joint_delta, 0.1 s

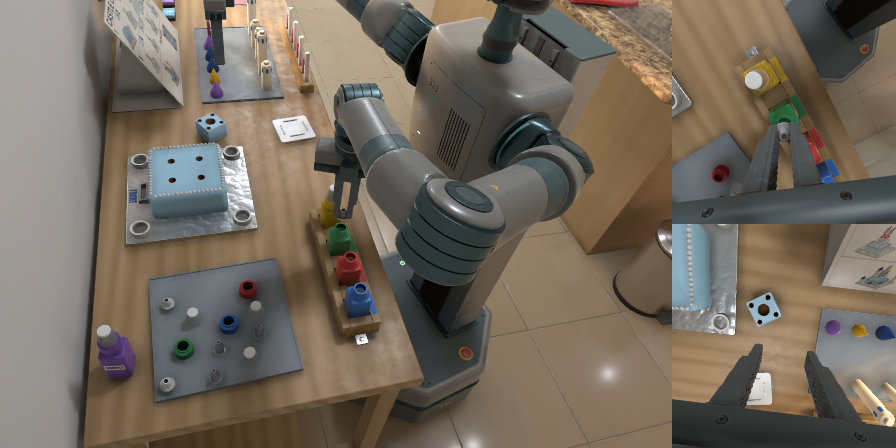R joints 124 79 -104 112 -77 105 -130, 458 -498 1067, 0 0 -100, -26 -96 0, 56. L joints 114 23 -97 133 108 -77 -17, 381 48 1008, 0 0 -100, -83 56 0, 14. Torso joints 660. Base. Camera 768 632 1767, -35 -55 -75, -89 45 9

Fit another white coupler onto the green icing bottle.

R500500500500500500500500 L479496482511464510516486 B500500500
